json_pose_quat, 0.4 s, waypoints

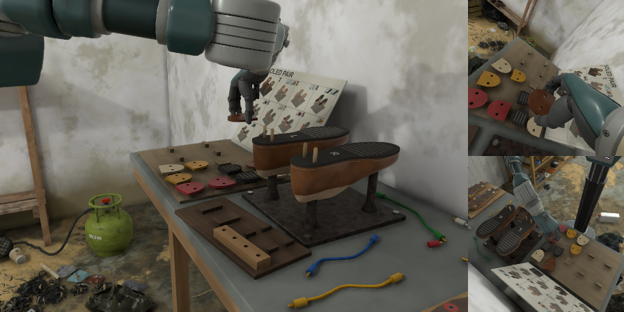R 550 -3 1001, 0 0 -100, 10 99 0, 58, tips 15 10 125, 24 83 125, 6 83 125, -10 41 59, -22 40 53. Base. Camera 51 -860 1226, 46 83 -32, 87 -49 0
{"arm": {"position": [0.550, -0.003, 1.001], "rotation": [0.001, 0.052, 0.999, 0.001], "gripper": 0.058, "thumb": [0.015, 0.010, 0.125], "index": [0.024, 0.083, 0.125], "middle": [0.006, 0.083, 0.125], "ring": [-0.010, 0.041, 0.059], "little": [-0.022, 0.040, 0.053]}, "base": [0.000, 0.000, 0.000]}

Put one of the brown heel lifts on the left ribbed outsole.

{"arm": {"position": [0.538, -0.123, 1.050], "rotation": [-0.003, 0.028, 1.000, -0.002], "gripper": 0.043, "thumb": [0.015, 0.017, 0.124], "index": [0.023, 0.080, 0.125], "middle": [0.006, 0.081, 0.125], "ring": [-0.010, 0.040, 0.059], "little": [-0.021, 0.040, 0.053]}}
